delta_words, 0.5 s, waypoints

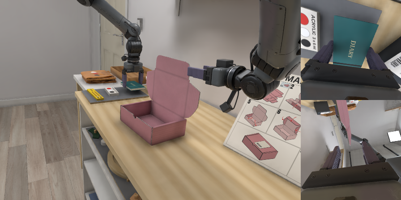R 167 147 713, -55 7 83, -83 0 -55, 60. L -80 349 1218, 0 100 0, 86 0 51, 89. Base. Camera 402, 2 34 94, 100 -6 0

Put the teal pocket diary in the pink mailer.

R right 0 L left 46 up 48 near 127 tipaway 1 ccw 2 tipright 2 close 9 B500500500
